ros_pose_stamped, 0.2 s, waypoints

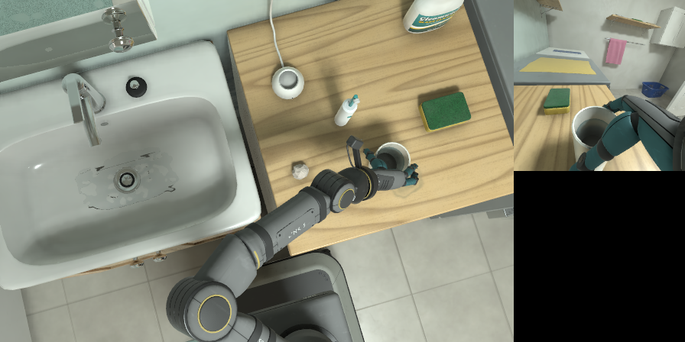R 402 -279 927, 48 -34 -81, -59 -81 0, 81, tips 13 -13 102, 18 89 104, 3 89 105. Camera 308 26 2039, 13 -3 -99, -27 -96 -1
pose: {position: {x: 0.4021, y: -0.2786, z: 0.9267}, orientation: {x: 0.905, y: -0.293, z: 0.294, w: 0.094}}
gripper: {position: 0.0806}
thumb: {thumb_x: 0.0132, thumb_y: -0.0129, thumb_z: 0.1024}
index: {index_x: 0.0176, index_y: 0.0892, index_z: 0.1042}
middle: {middle_x: 0.0029, middle_y: 0.0891, middle_z: 0.1052}

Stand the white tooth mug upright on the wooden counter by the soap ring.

pose: {position: {x: 0.3994, y: -0.2765, z: 0.9328}, orientation: {x: 0.905, y: -0.294, z: 0.294, w: 0.094}}
thumb: {thumb_x: 0.0122, thumb_y: -0.0129, thumb_z: 0.1024}
index: {index_x: 0.0176, index_y: 0.0910, index_z: 0.1036}
middle: {middle_x: 0.0030, middle_y: 0.0896, middle_z: 0.1051}
